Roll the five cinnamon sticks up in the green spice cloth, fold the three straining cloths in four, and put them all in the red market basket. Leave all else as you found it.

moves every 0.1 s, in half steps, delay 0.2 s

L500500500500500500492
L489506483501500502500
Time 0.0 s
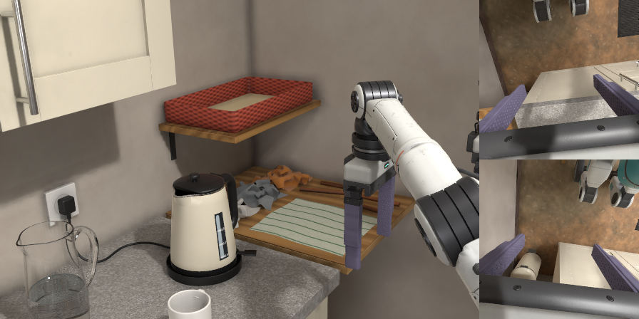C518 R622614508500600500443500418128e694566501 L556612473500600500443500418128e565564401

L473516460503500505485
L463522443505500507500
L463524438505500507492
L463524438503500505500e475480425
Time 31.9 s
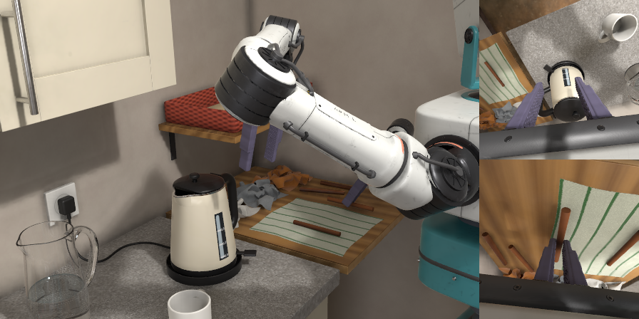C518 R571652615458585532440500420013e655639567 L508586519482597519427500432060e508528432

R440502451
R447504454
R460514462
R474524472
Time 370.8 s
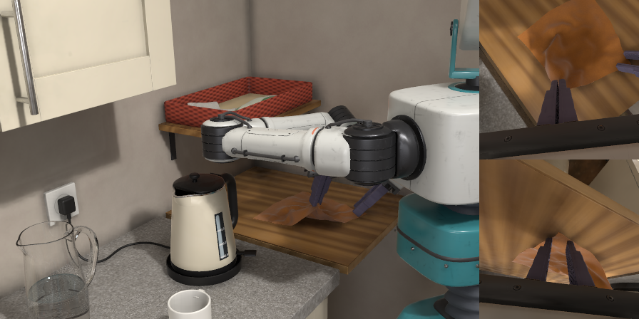C518 R579658614437575517474500404027e679635564 L546638587482591539591500542002e491574525

R500502500500500500497
hold
hold
R501502502499500498497
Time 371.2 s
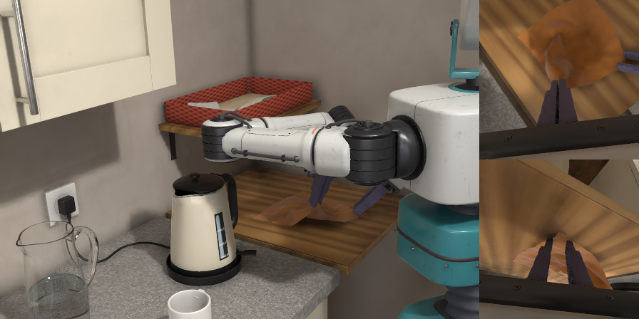C518 R579658614436575518473500404025e679635564 L546638587482591539591500542002e491574525

hold
R498502501500500500497
hold
R500502500500500500497
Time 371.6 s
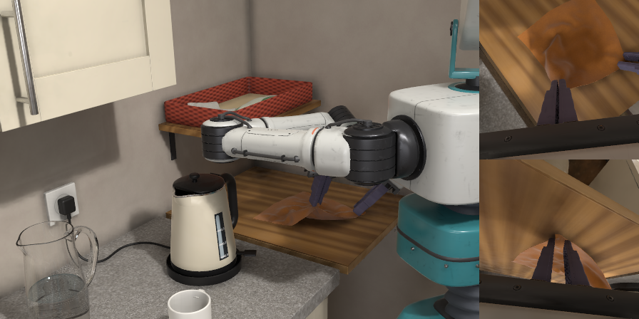C518 R579658614437576517474500404014e679635564 L546638587482591539591500542002e491574525

hold
R500502500500500500497
hold
R500502500499500498497
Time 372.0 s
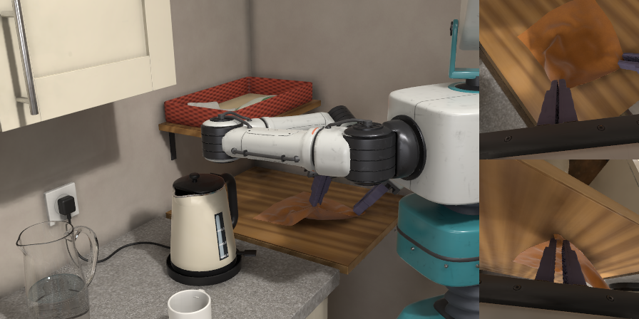C518 R579658614437575517474500404007e679635564 L546638587482591539591500542002e491574525

hold
hold
hold
hold
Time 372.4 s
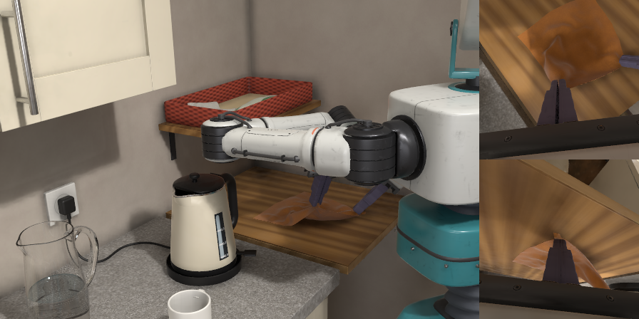C518 R579658614437576517474500404000e679635564 L546638587482591539591500542002e491574525

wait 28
R500494500 L507502503
R503486501500500500506 L511504505
R503480501 L513504505
R502482499500500500517e496500501 L512502504
R500488500 L511502502
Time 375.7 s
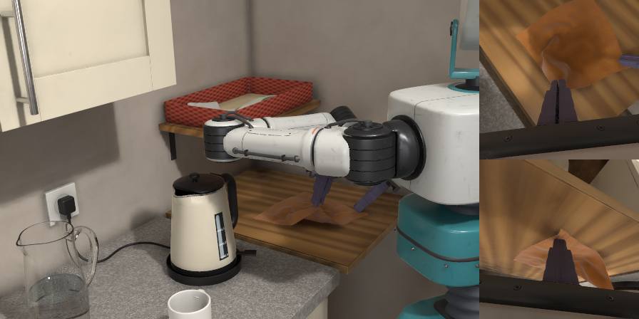C518 R579656614437576517473500404000e679635565 L548639587482591539591500542002e492574527

R500494500500500500523 L508502502
R500496500 L508502502
R500496500 L508500502
hold
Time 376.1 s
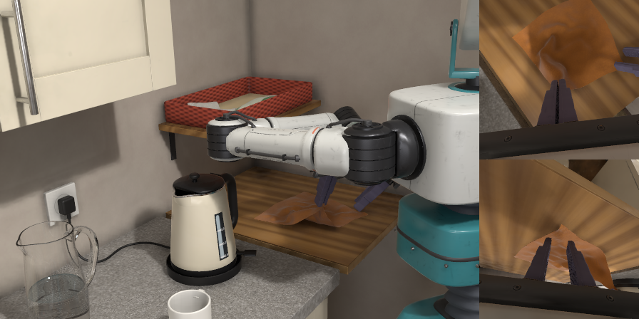C518 R579654614437576517473500404030e678635565 L550639588482591539591500542002e494575529

hold
hold
R499506498
R496512498500498500500
R495516496
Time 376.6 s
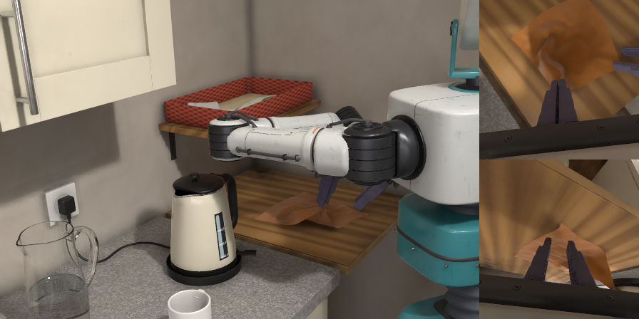C518 R579653614437576517473500404030e678635565 L551639588482591539591500542002e495575530

R495516496500498500500
R495514496
R496514498
hold
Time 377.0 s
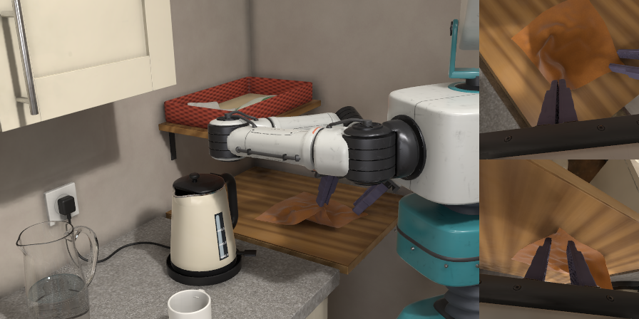C518 R578657614437576516475500403030e678635564 L551639588482591539591500542002e495575530

hold
R500502500
hold
R500502500500500500497
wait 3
R500502500500500500497
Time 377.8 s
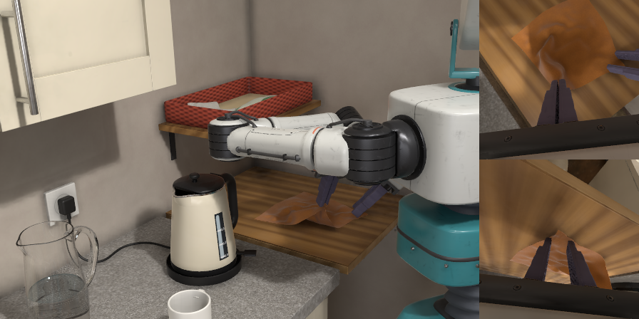C518 R578658613436575517475500403028e678636564 L551639588482591539591500542002e495575530

hold
R500502500500500500497
hold
R500502500499500498497
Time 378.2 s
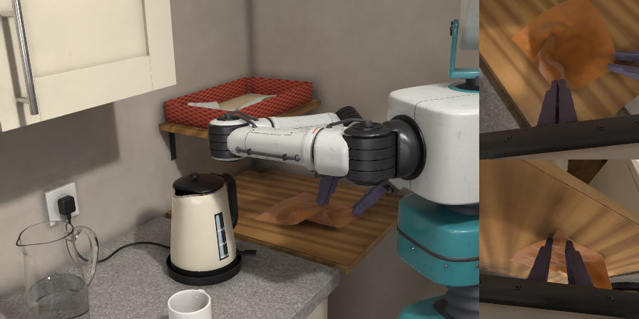C518 R578658613436575517475500403024e678636563 L551639588482591539591500542002e495575530

hold
R500502500500500500497
hold
R500502500500500500497
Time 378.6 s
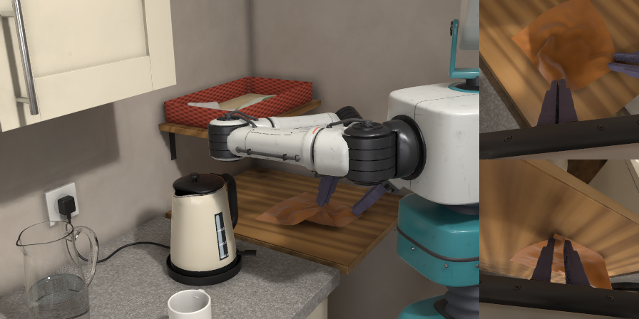C518 R578658613437576516475500403018e678636564 L551639588482591539591500542002e495575530

hold
R500502500500500500497
hold
R500502500499500498497
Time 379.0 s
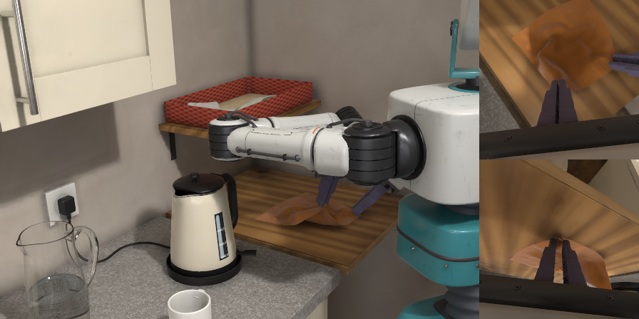C518 R578658613436575516475500403012e678636563 L551639588482591539591500542002e495575530

hold
R500502500500500500497
hold
hold
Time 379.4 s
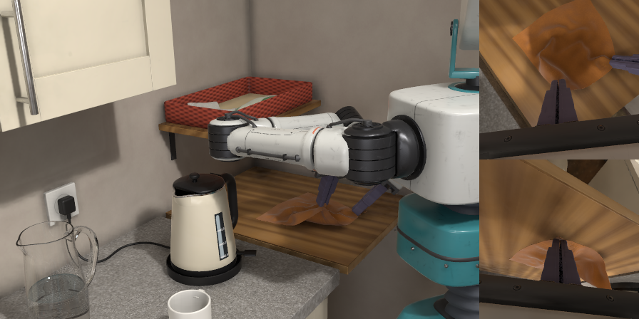C518 R578658613437576516475500403002e678636564 L551639588482591539591500542002e495575530

R501490502500500500507 L499494496
R501478502501502502500 L499488491
R500468500501504502500 L500484490
R500466500501506502500 L500484490
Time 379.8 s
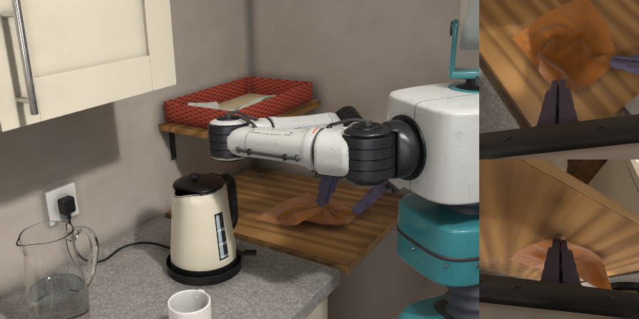C518 R578657613436575516475500403002e678635564 L551639587482591539591500542002e494575529

R502458503501508504500 L500480490
R503450505502510506500 L502476489497498499500e500480500
R505444507503510508500 L503474491
R506444505502512506500 L503474491
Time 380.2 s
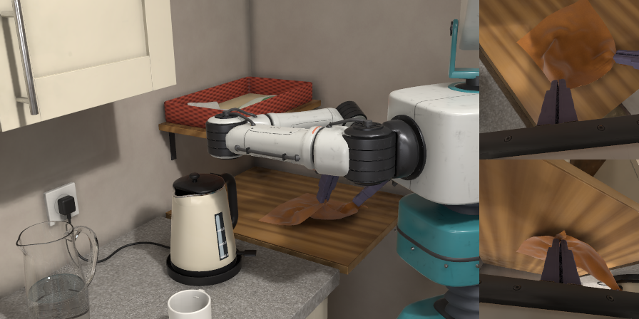C518 R578649613436574520470500405002e678635565 L551635585483590539591500542002e494573529

R507442507502512506500 L504474488
R506440508502510506500 L503470491499498498500
R505442507502510506500 L503470491
R503442505503512508500e482496510 L504470492
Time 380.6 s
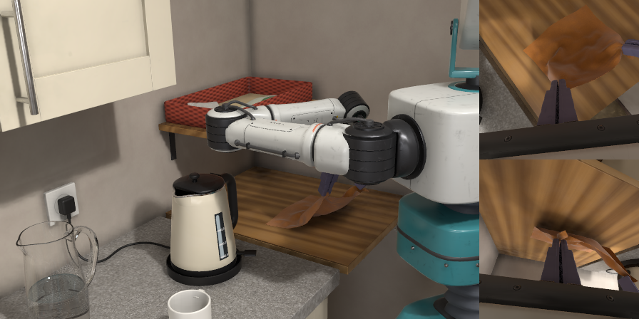C518 R580637615434570527462500408002e677633567 L551629583482591538591500542002e494569529

R505446504505510507500e484498509 L504466492
R506448501505508507500 L505462494498498501500
R504448502505506507500 L507458495
R504450502503506505500 L507458495
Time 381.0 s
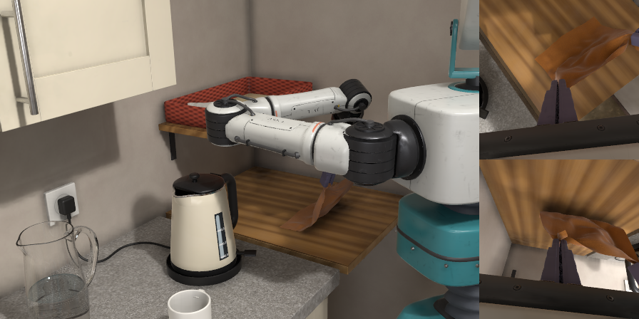C518 R581624616433566534455500411002e674632569 L552622581483591537590500543002e494566529

R504450502503508505500 L504458495
R504448502505508507500 L504456495e504468499
R506450501503506508500 L505456497e504456495
R504450499503506508500 L505454497500498500500e504452492
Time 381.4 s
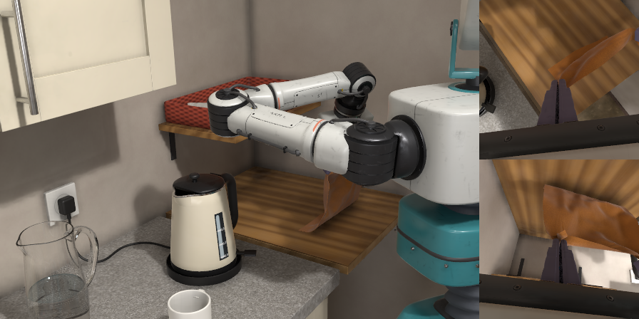C518 R582613616432562540450500413002e671630573 L553612580482591536590500544002e495561530

R504450499505506507500 L505454497e505458494
R503450501505506507500 L505454497e508466497
R503452501505508507500 L504452495e507462493
R503456501503508505500 L504454495e505458487
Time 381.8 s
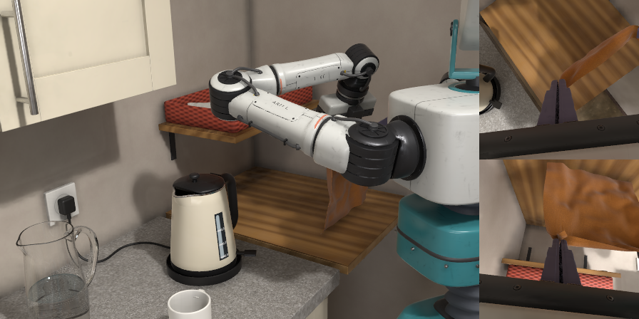C518 R583601616431557545446500416002e668627576 L555602579482591536590500544002e497551529

R504472499502504503500 L503472498e503472491
L500492500e502490496
hold
R498502501
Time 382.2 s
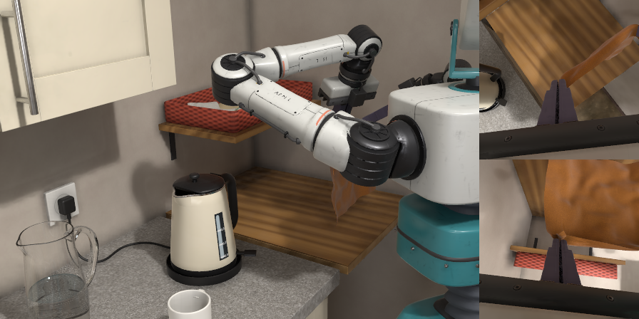C518 R583592616431553549442500419002e665623580 L555593578482591536590500544002e498543527

hold
hold
hold
hold
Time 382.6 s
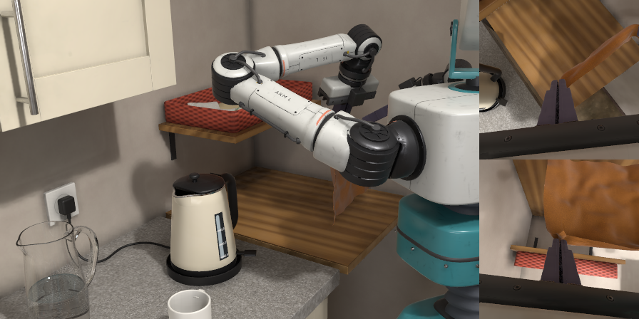C518 R583592616431553549442500419002e665623580 L555593578482591536590500544002e498543527

hold
hold
hold
R497514502498500497500 L497516502
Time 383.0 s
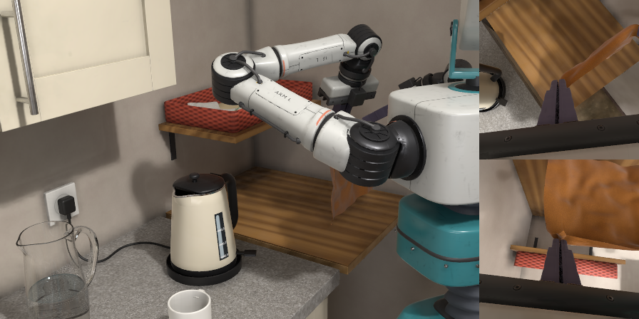C518 R583593616431553549442500419002e665623580 L555593578482591536590500544002e498543527

R495530506497498495500 L493530505
R491536508497498495500 L490536507500502500500
R490536510497498495500 L488534508
R483536511495496493500 L484536509502502499500
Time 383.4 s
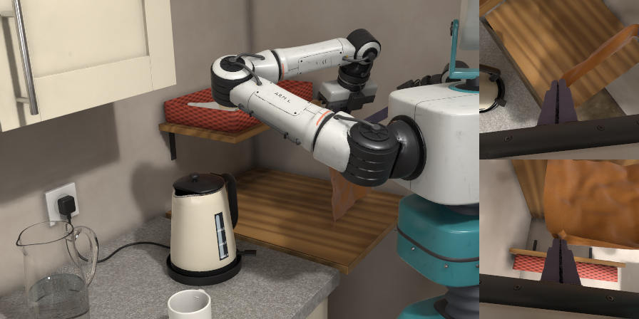C518 R583596617432555548443500418002e665624579 L555597579482591536590500544002e498545527

R480536514494494492500 L480536514503504501500
R477536516493492490500 L477536516
R475536517493494490500 L475534517501502502500
R472532519496494491500 L474530518503502501500
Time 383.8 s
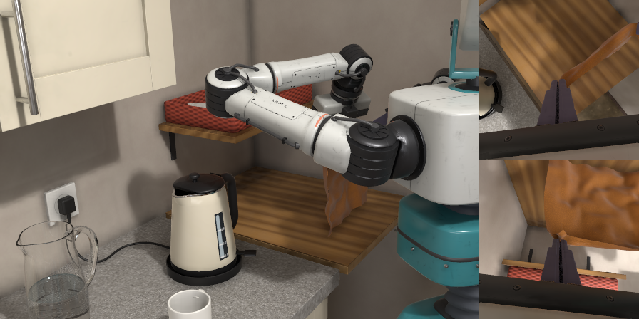C518 R579604620433560544445500416002e666625578 L551605581483591538591500542002e494550525

R470528520497494492500 L472528519503502501500
R470526520498494494500 L470526520503502501500
R470524520497494495500 L470524520503502501500
R470524520495492493500 L470524520501502502500
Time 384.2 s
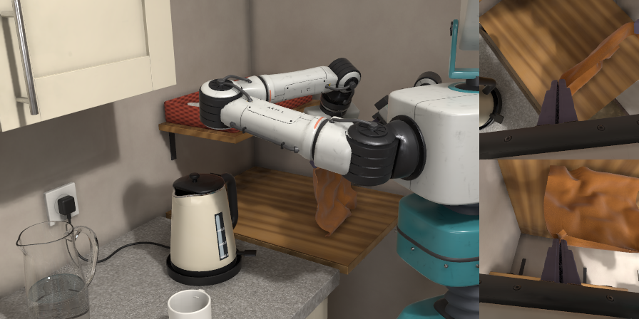C518 R573611624436567537450500414002e662623580 L545612585483590539591500541002e491555523

R470524520497492492500 L469524521501502502500
R470526523497494492500 L470524523503502501500
R469524521497494495500 L470524520504502502500
R470524520498496497500 L470524520504502502500
